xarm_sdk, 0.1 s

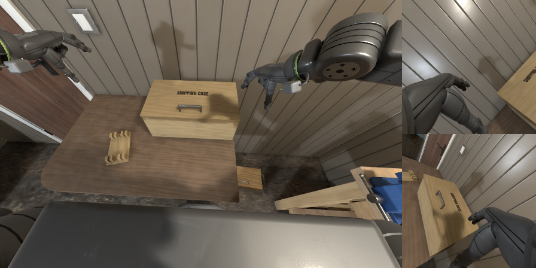R 441 -142 338, 7 4 -100, 84 54 8, 81, tips 12 -9 104, 20 88 105, 5 88 105, -9 34 56, -18 33 50. L 470 359 402, 42 -8 -90, -89 16 -43, 81, tips 13 7 104, 20 -87 105, 5 -86 106, -8 -33 55, -18 -33 50. Base. Head 3 57. Camera 122 4 611, 54 3 -84, 5 -100 0
right.set_servo_cartesian([440.6, -141.9, 337.7, 175.4, 0.4, 122.9])
right.set_gripper_position(850)
right.move_thumb(12.3, -9.4, 103.6)
right.move_index(20.2, 88.0, 104.7)
right.move_middle(5.5, 87.7, 105.1)
right.move_ring(-8.6, 33.6, 55.7)
right.move_little(-18.0, 32.9, 49.8)
left.set_servo_cartesian([469.5, 359.5, 402.3, -154.7, -0.1, -100.4])
left.set_gripper_position(850)
left.move_thumb(12.8, 7.1, 104.3)
left.move_index(19.9, -86.5, 105.2)
left.move_middle(5.3, -86.2, 105.8)
left.move_ring(-8.3, -33.4, 55.3)
left.move_little(-18.3, -32.8, 49.9)
base.move(0.0, 0.0, 0.0)
head.move(2.9, 57.4)

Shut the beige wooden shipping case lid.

right.set_servo_cartesian([436.8, -155.1, 342.5, 176.0, 0.3, 124.1])
right.move_thumb(12.3, -10.3, 103.6)
right.move_index(20.2, 89.0, 104.7)
right.move_middle(5.4, 88.7, 105.1)
right.move_ring(-8.7, 33.5, 55.8)
right.move_little(-17.8, 33.0, 49.8)
left.set_servo_cartesian([469.6, 359.7, 402.3, -154.7, -0.1, -100.3])
left.move_thumb(12.5, 8.9, 103.9)
left.move_index(19.8, -88.1, 104.8)
left.move_middle(5.3, -87.9, 105.8)
left.move_ring(-8.3, -33.5, 55.3)
left.move_little(-18.1, -32.9, 49.9)
